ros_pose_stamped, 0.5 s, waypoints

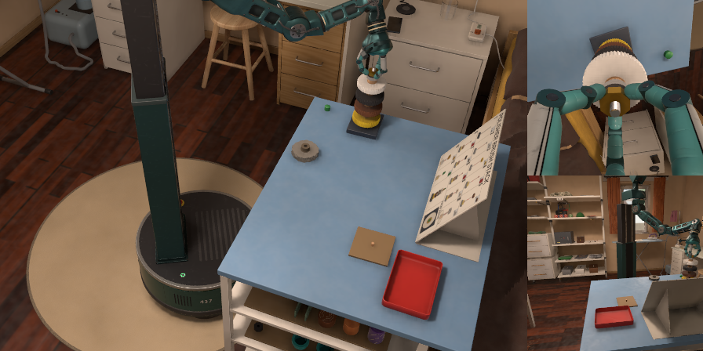R 634 10 245, 0 1 -100, -28 96 1, 29, tips 0 -22 151, 19 11 150, -21 12 151. Base. Camera 3 -1736 1545, 10 70 -70, 99 -14 1
pose: {position: {x: 0.6343, y: 0.0099, z: 0.2446}, orientation: {x: -0.142, y: 0.990, z: 0.006, w: 0.003}}
gripper: {position: 0.0290}
thumb: {thumb_x: 0.0000, thumb_y: -0.0219, thumb_z: 0.1507}
index: {index_x: 0.0189, index_y: 0.0109, index_z: 0.1504}
middle: {middle_x: -0.0214, middle_y: 0.0124, middle_z: 0.1514}
base: {forward: 0.0000, left: 0.0000, turn_left: 0.000}

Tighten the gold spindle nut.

pose: {position: {x: 0.6342, y: 0.0106, z: 0.2434}, orientation: {x: -0.034, y: 0.999, z: 0.003, w: 0.003}}
gripper: {position: 0.0137}
thumb: {thumb_x: 0.0000, thumb_y: 0.0024, thumb_z: 0.1373}
index: {index_x: -0.0105, index_y: -0.0060, index_z: 0.1300}
middle: {middle_x: 0.0121, middle_y: -0.0065, middle_z: 0.1291}
base: {forward: -0.0001, left: 0.0000, turn_left: 0.001}
